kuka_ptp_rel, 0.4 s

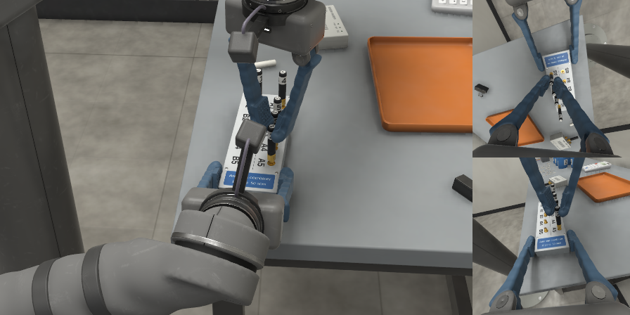R joints 20 23 -24 102 -121 109 -103, 404 -22 24, -28 86 -42, 95 31 0, 69. L joints 80 22 -83 113 -138 119 135, 414 18 83, 0 0 -100, -100 8 0, 8. Camera 694 -627 604, -35 69 -63, 90 45 -1

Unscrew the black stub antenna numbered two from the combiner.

R: GRIP(59.1)
L: PTP_REL {A1 -0.05, A2 0.07, A3 -0.09, A4 0.06, A5 -0.16, A6 -0.06, A7 0.18}
L: GRIP(23.0)
